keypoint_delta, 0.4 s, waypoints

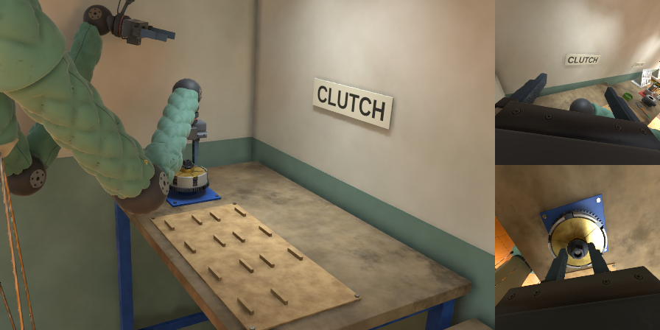R -168 484 1504, 0 100 0, 89 0 46, 39. L -234 118 1560, 98 18 -6, -6 -2 -100, 110. Camera 1416, 1 31 95, 100 -4 0

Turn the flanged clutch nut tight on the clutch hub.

R500500500535500470465500529 L500500500
